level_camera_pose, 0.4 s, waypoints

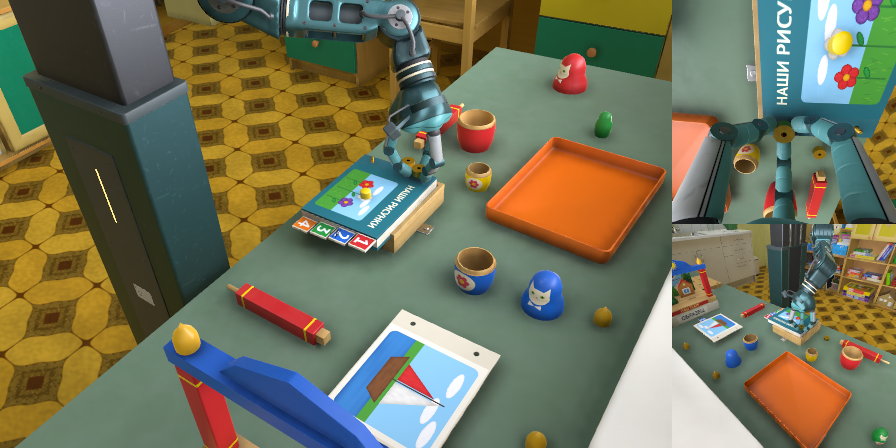R 99 595 877, -1 100 -1, -44 0 90, 21, tips 0 -19 152, 16 9 152, -17 10 152. Base. Camera 670, -5 63 78, 100 7 0
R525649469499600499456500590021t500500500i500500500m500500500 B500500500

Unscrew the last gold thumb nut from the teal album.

R525649470500600501532499595031t500494500i506503500m495503500
